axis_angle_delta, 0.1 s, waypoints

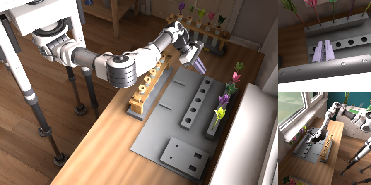R 607 489 956, 64 29 -71, 42 -91 0, 7. Base. Camera 1083 -234 1880, -47 37 -80, 60 80 1

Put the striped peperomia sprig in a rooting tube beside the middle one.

position: 2.7 7.5 -0.7; rotation: 0.46 -0.89 -0.01 10.3; gripper: 2.0
base: -0.1 0.0 0.0
